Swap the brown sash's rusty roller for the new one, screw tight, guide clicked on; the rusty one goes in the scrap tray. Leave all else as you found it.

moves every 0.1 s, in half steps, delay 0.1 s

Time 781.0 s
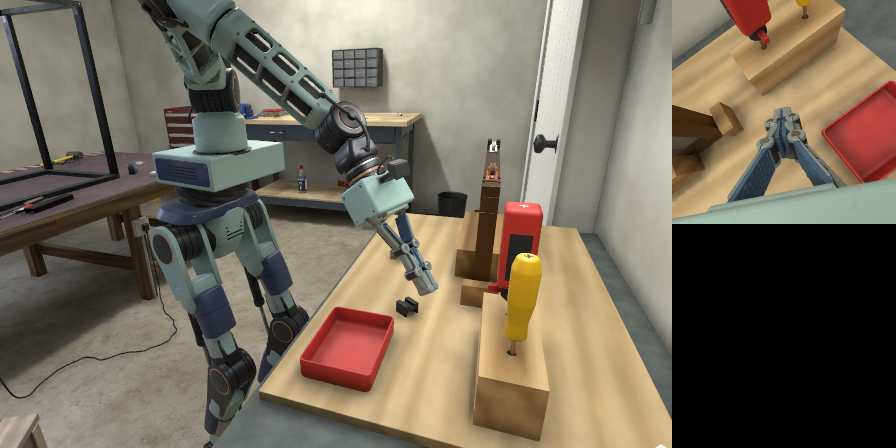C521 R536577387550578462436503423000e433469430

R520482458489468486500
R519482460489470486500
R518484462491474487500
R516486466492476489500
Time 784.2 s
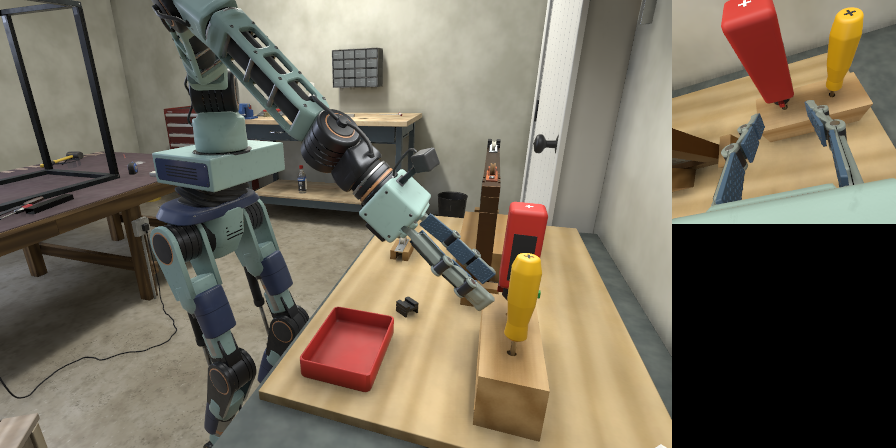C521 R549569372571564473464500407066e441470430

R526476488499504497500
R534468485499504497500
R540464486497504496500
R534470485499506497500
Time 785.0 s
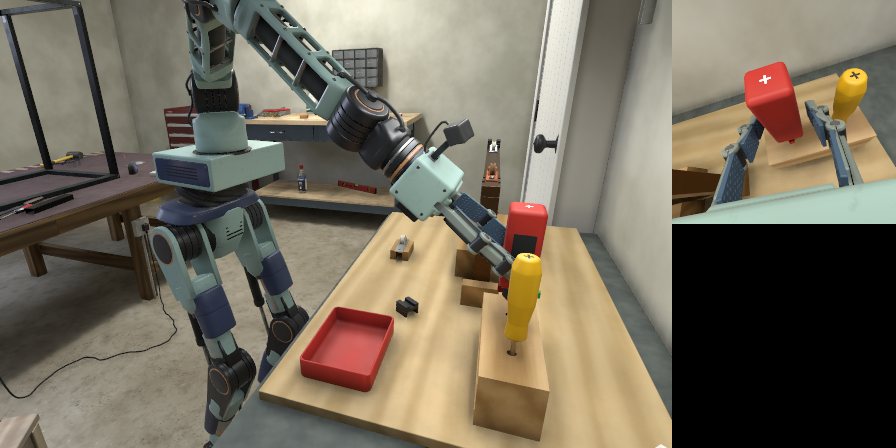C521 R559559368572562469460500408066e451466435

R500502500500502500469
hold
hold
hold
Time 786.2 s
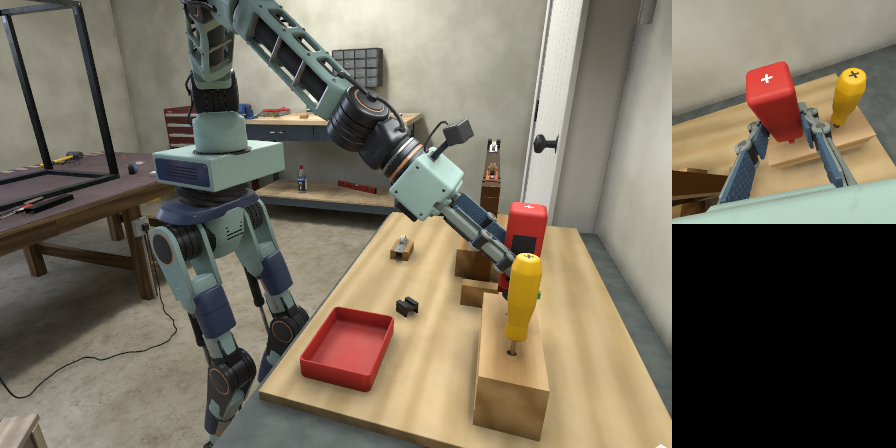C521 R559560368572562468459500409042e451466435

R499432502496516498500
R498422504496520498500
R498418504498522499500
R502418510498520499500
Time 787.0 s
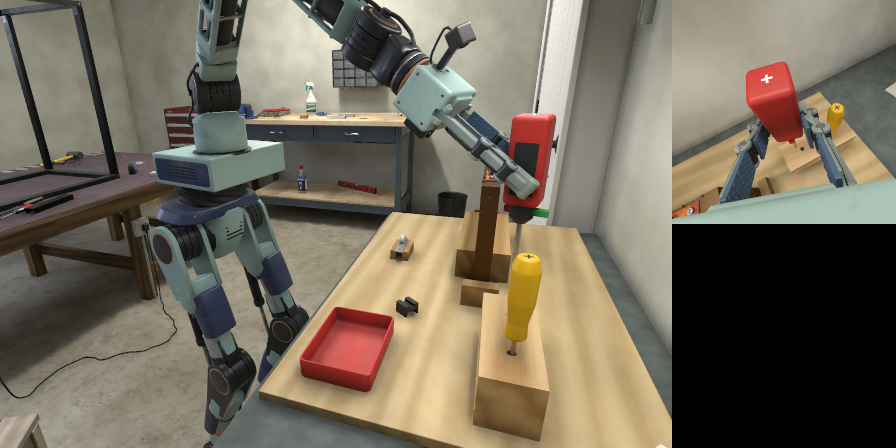C521 R560529375564560452441499419041e461440464

R509410562
R510414564
R510416567499500497500
R511424570
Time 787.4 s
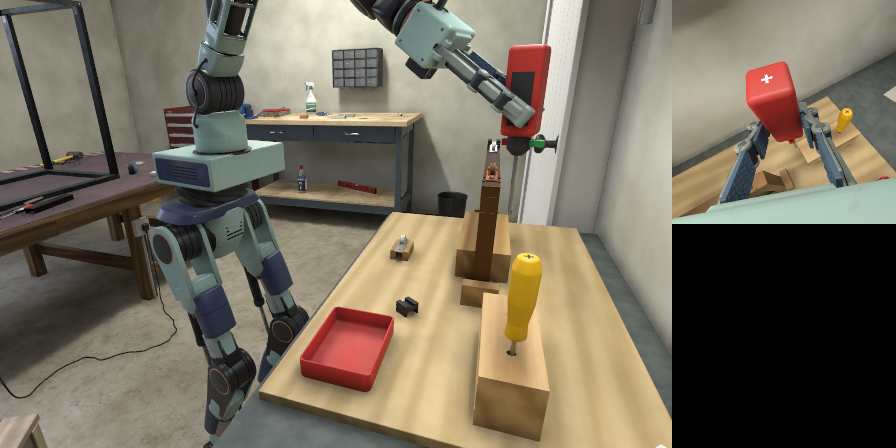C521 R562510389564560452440499420041e464431485

R513444579500500500500
R516470592
R516496587
R512512572
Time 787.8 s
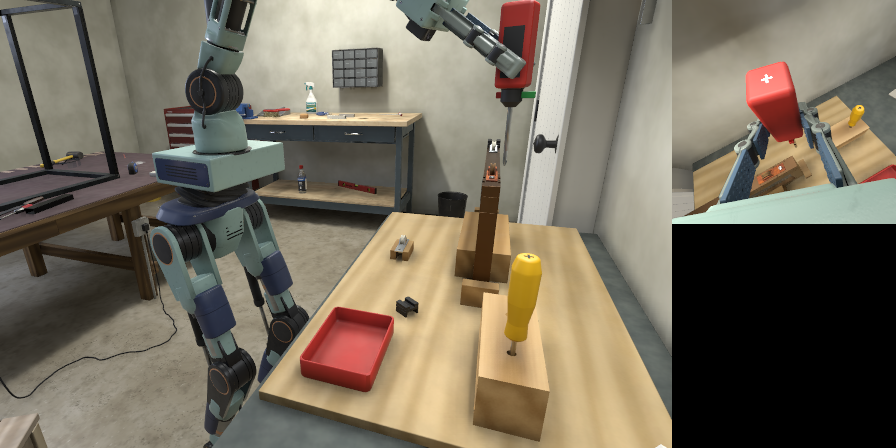C521 R564500407564560452440499420041e461427500

R509522546
R503524521
R500516504
hold
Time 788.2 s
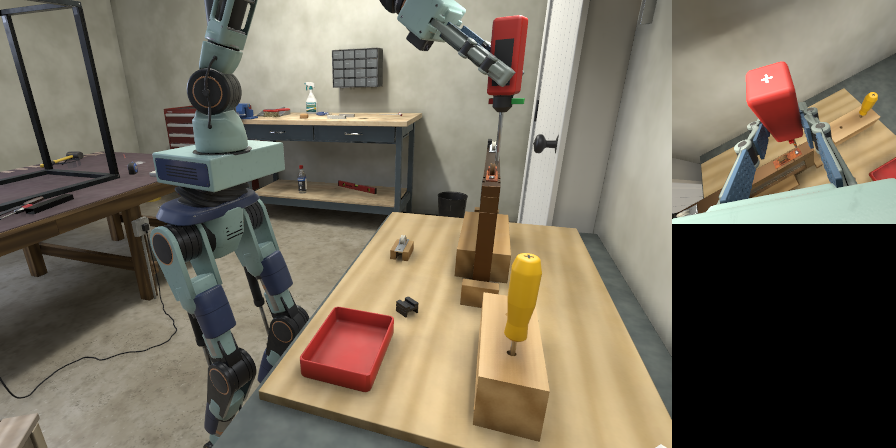C521 R566505415564560451440499420041e461426502

hold
R499498502
R499500502
R496506505
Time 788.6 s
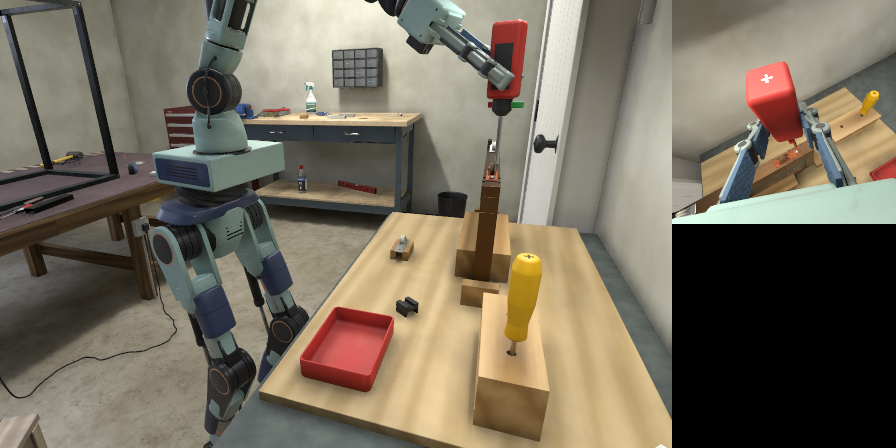C521 R566505415564560452440499420041e461426502

R494508508
R493504506
R496500503
hold
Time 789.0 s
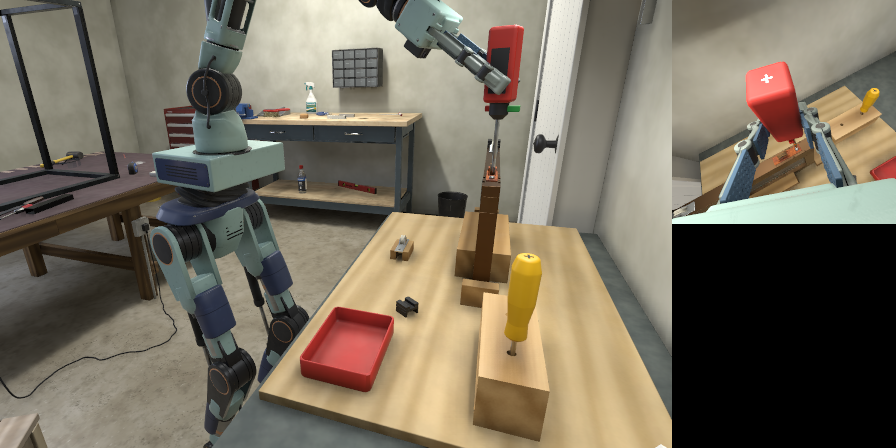C521 R565506416564560452440499420041e460426502

hold
R500506500
R500514500
R498520499
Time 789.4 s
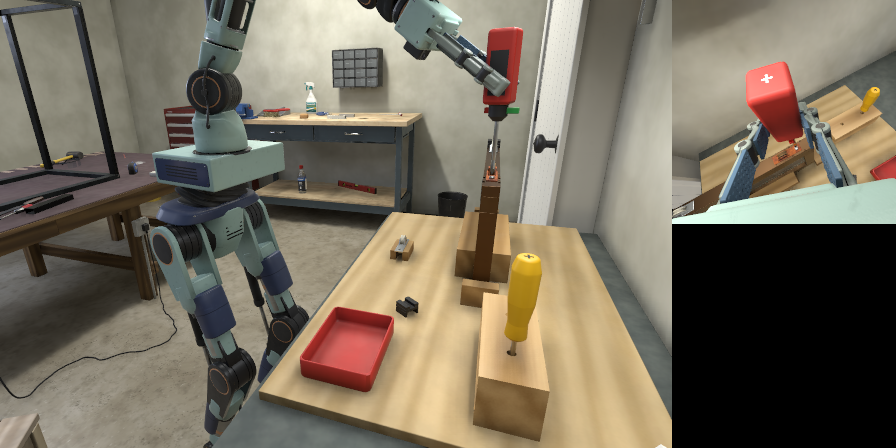C521 R565508416564560452440499420041e460426500

R497516501
R498514499
hold
hold
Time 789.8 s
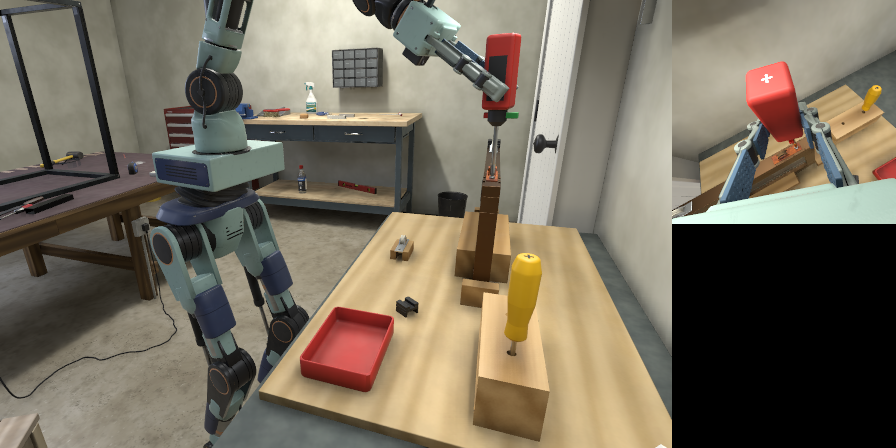C521 R565509416565559452440500420041e459426498

hold
hold
R500514500
hold
R501516498
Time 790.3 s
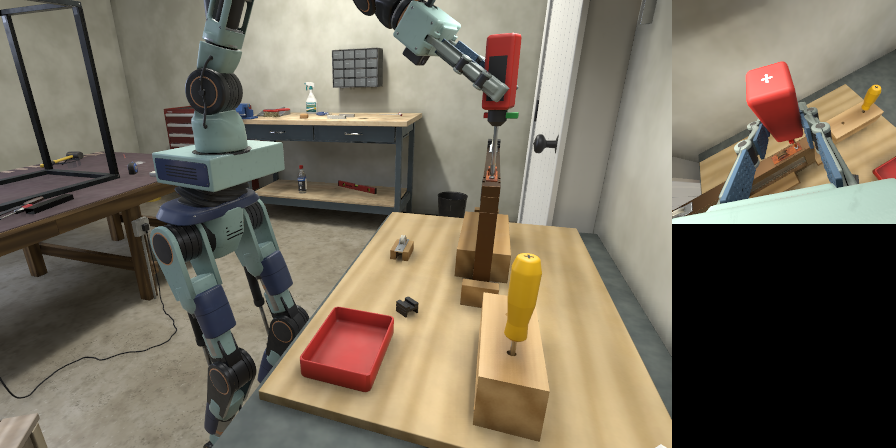C521 R565509416565559451440500420041e459426499

hold
R502518501
R502518501
hold
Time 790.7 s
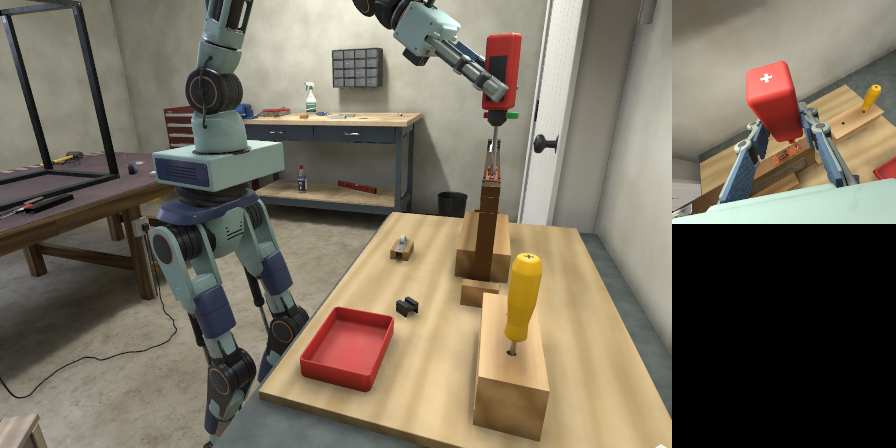C521 R565509416565559451440500420042e459426498

R501520498
hold
hold
hold
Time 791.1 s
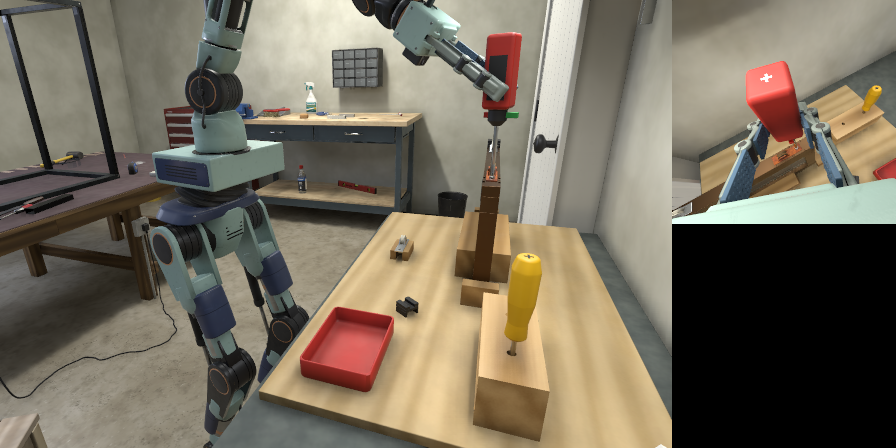C521 R565509416565559452440500420041e459426498

hold
hold
hold
hold
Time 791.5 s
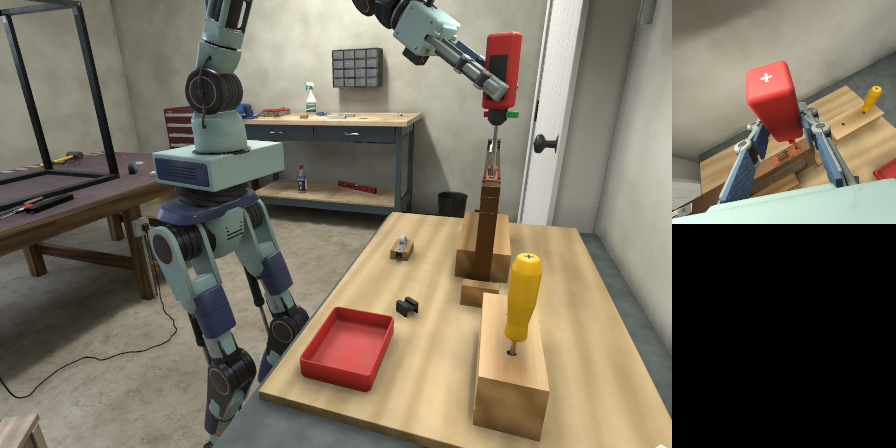C521 R565508416565558451440500420041e459426498

R500522500
hold
hold
R501522498
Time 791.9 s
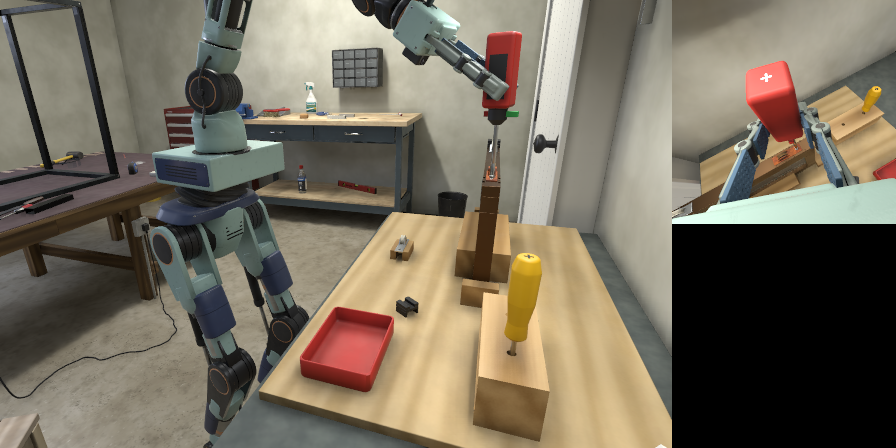C521 R565508416565558451440500420041e459426498

hold
hold
R500522500
hold
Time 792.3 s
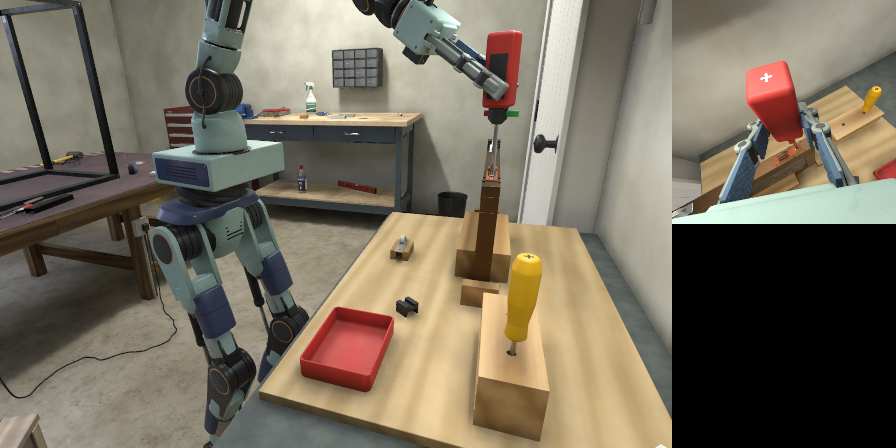C521 R565508416565558451440500420041e459426498

hold
hold
hold
hold
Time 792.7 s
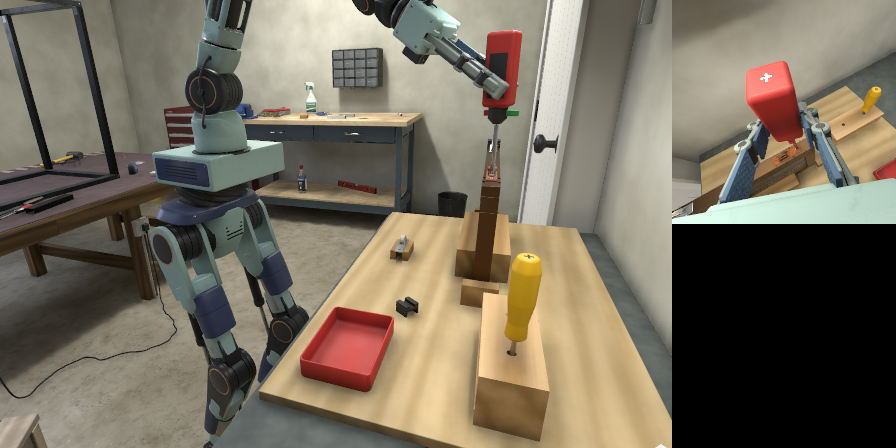C521 R565508416565558451440500420041e459426498

R502522501
hold
hold
hold
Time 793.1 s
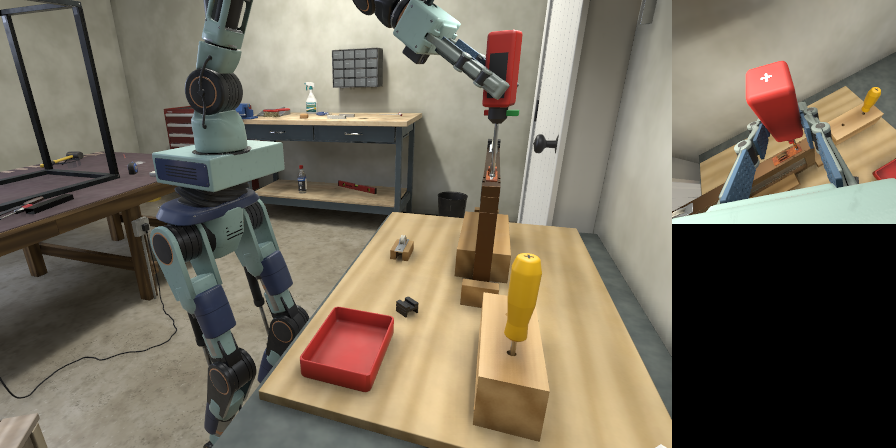C521 R565508416565558451440499420041e459426498

hold
hold
hold
hold
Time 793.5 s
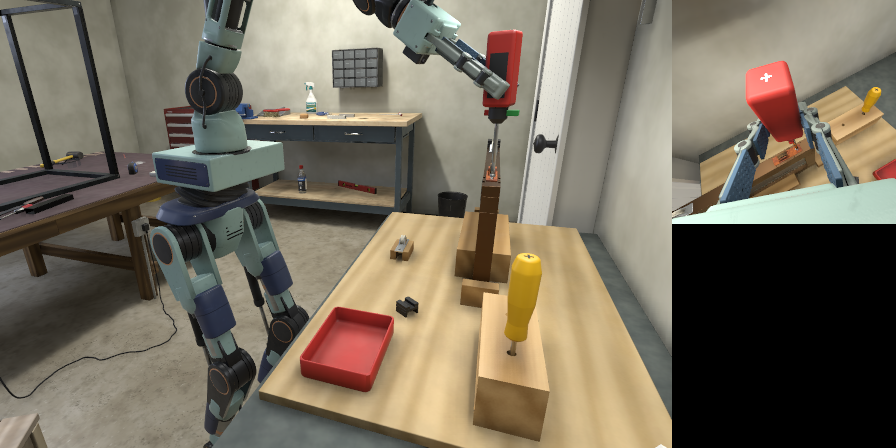C521 R565508416565558451440499420041e459426498

hold
hold
hold
R500504500
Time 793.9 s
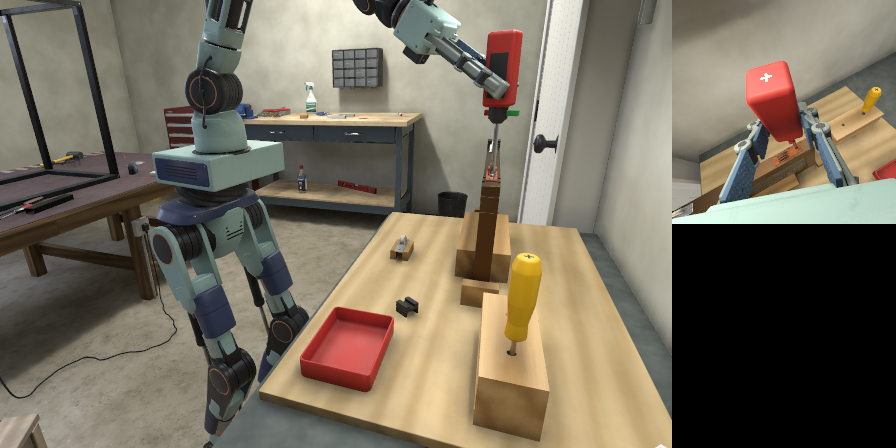C521 R565508416565558451440500420041e459426498

R499484497
R500462491
R496448480
R494460451498502499500
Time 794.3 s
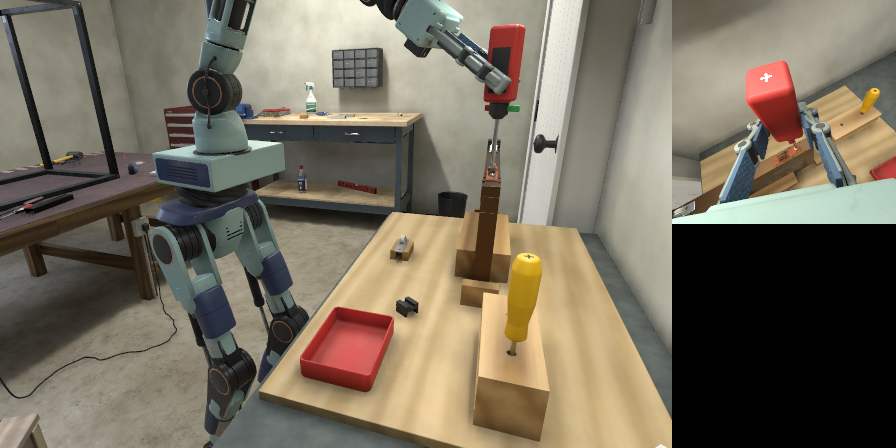C521 R565503415564560452441499420041e460426503

R493484421498504499500
R491510407
R488526408501502498500
R487548421e507520424
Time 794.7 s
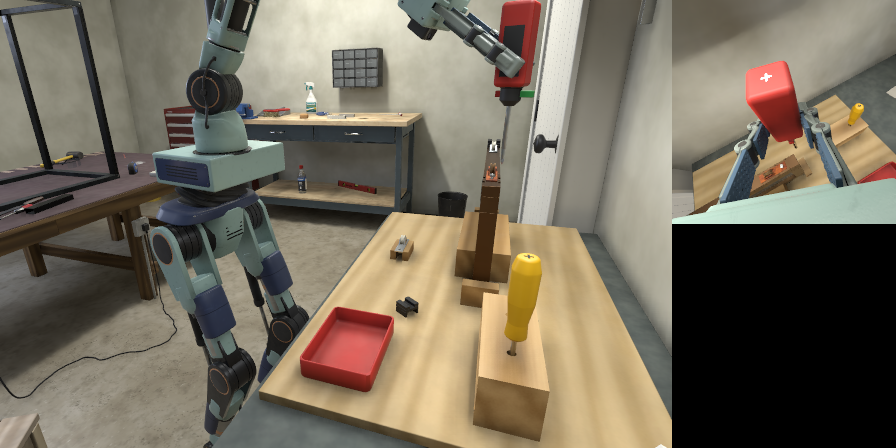C521 R563502398563560451439499421041e465430492

R486566431498502499500e501522419
R488574437e494528415
R487576439e491534412
R487578439500500500500e484540406
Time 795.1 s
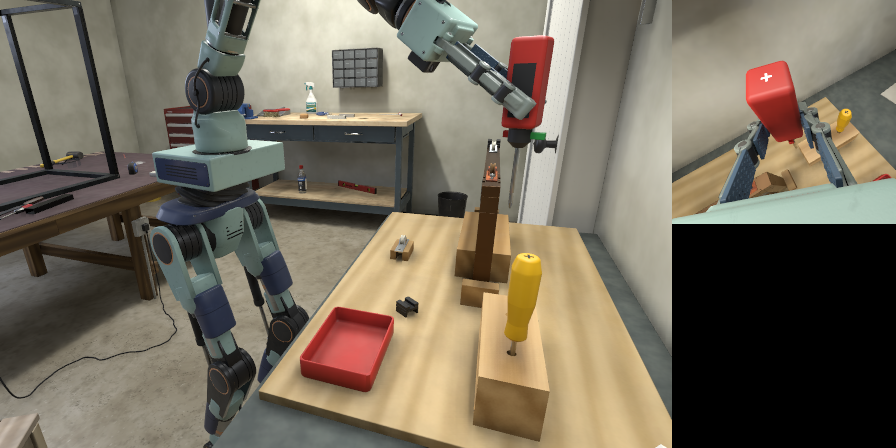C521 R561516382563560450438499421041e465436474

R490578442e474544399
R491576454e460550397
R493570468500498500500e446552399
R497548483500498500500e447546420
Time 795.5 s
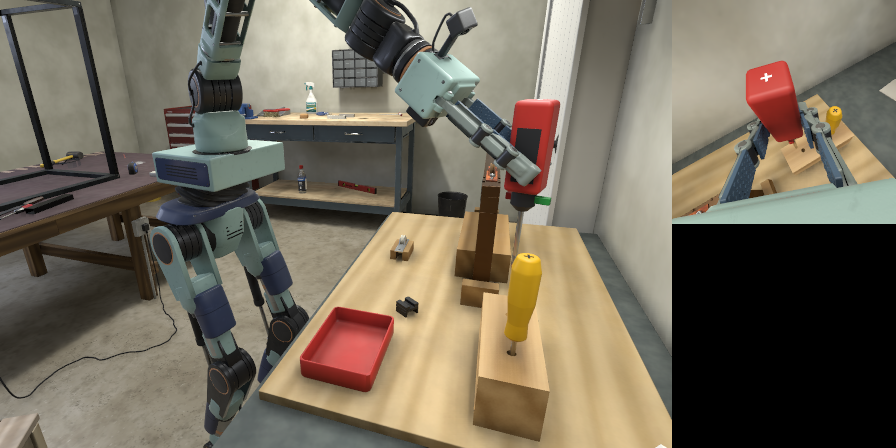C521 R559534371562560450438499422041e458447453

R501528494e460536444
R502514501e478520472
R501504503
hold
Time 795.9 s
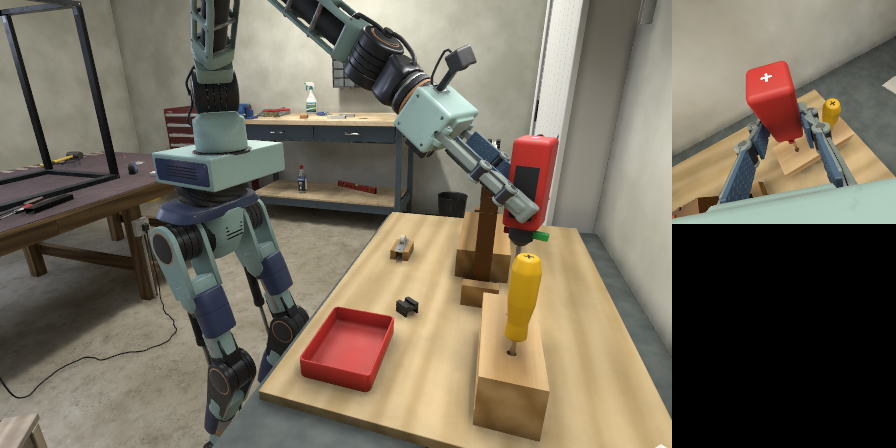C521 R559539369563560450439499421041e453452446

hold
R499512502
R502526501
R503530499
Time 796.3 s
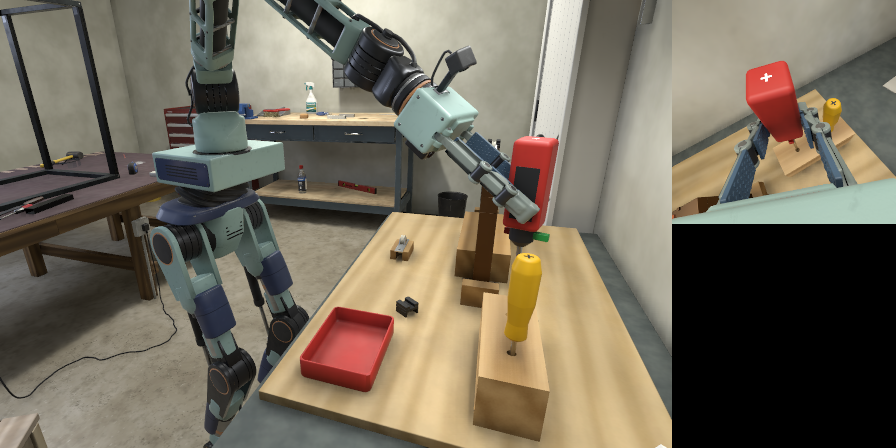C521 R559541369563560450438499421041e451454443

R501530498
R501536503
R499546502
R499552502
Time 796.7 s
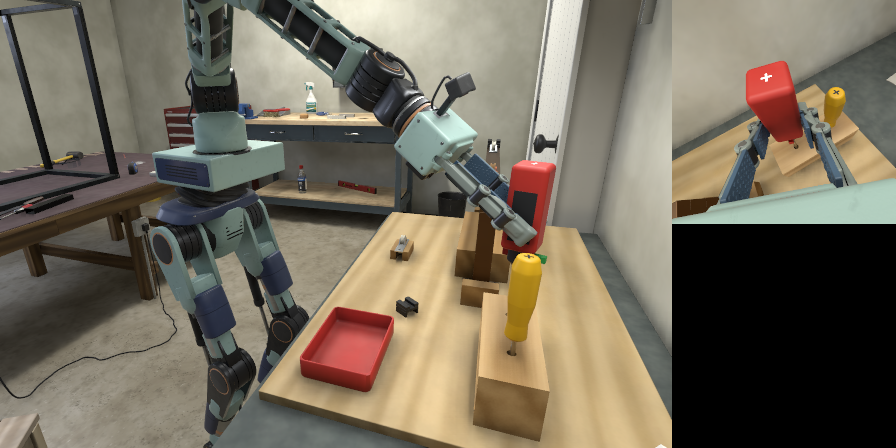C521 R560549369562560450438498421041e448462436

R499548502
R501538503
R501526503
R501512503
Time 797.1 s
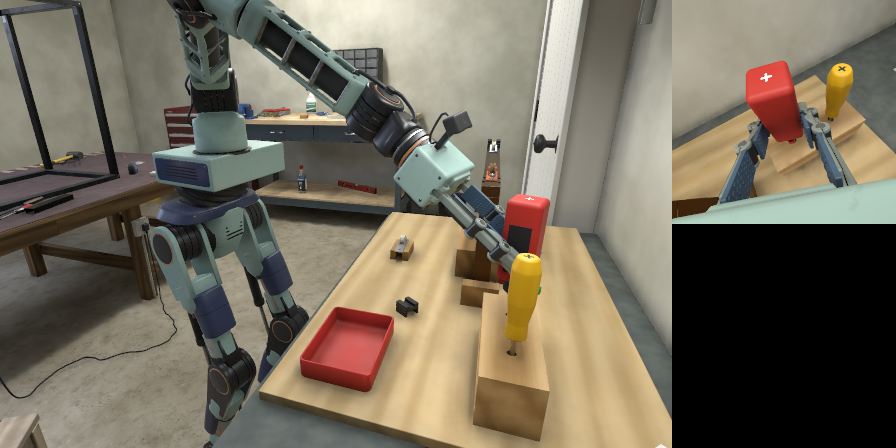C521 R559559369562560450438498421041e447470432

hold
hold
R502502501503500499516
hold
